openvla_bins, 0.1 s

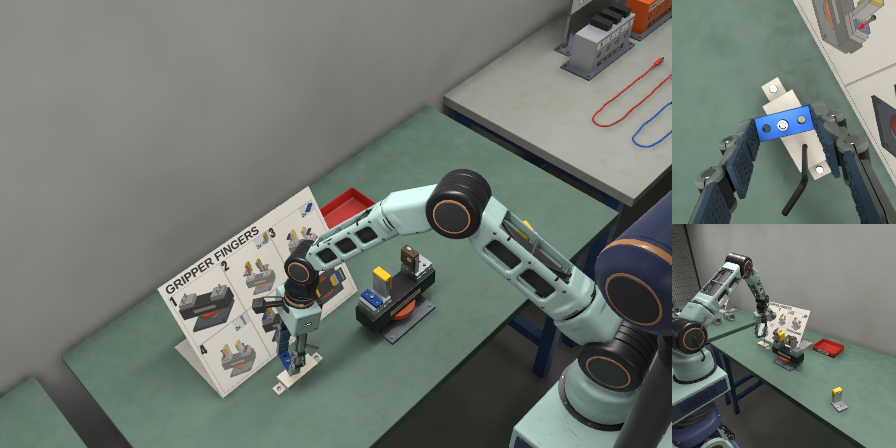R -103 288 1565, -16 76 63, -47 -62 63, 49. Base. Camera 1426, -6 -68 -73

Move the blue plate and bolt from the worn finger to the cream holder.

128 131 131 128 128 128 74 128 128 128
